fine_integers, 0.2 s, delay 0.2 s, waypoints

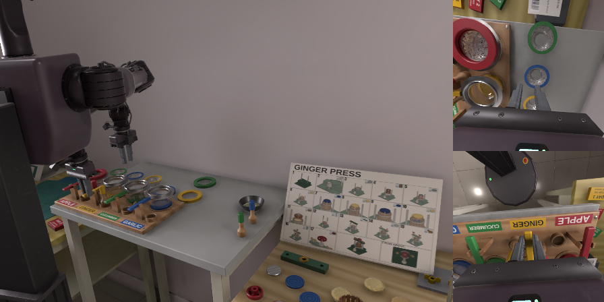R 283 66 79, 6 -2 -100, 30 95 0, 15. L 536 36 114, 0 -1 -100, 95 -30 0, 24. Base. Camera -748 -776 636, 91 26 -33, 25 -97 -7
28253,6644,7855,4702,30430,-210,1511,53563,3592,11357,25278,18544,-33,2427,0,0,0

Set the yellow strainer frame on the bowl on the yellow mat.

28259,6638,7773,4698,30416,-191,3111,53551,3605,11349,25347,18457,48,2427,13,18,2
